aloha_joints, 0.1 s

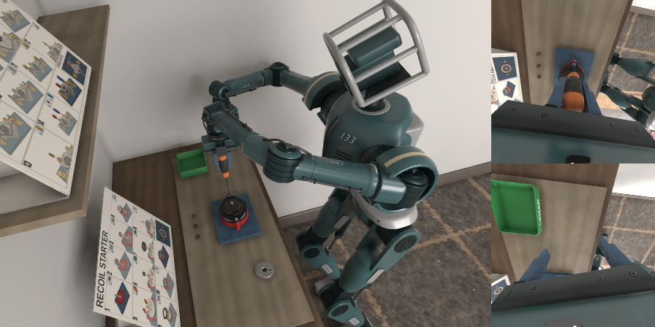R joints 53 74 -44 108 -97 102 -80, 403 -398 161, 1 -1 -100, -94 -33 -1, 92. L joints 106 -15 -98 56 109 -88 -24, 456 -149 230, 2 -1 -100, -100 6 -2, 29. Torso joints 403. Base. Camera 523 754 1030, -12 -74 -67, -97 24 -10
[1.854, -0.268, -1.709, 0.978, 1.900, -1.540, -0.411, 0.26, 0.918, 1.297, -0.772, 1.887, -1.687, 1.773, -1.396, 0.84, 0.403, 0.000, 0.000, 0.000]

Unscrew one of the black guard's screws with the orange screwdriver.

[1.879, -0.276, -1.763, 0.978, 1.947, -1.507, 0.077, 0.00, 0.919, 1.295, -0.772, 1.884, -1.688, 1.775, -1.398, 0.84, 0.402, 0.000, 0.000, 0.000]
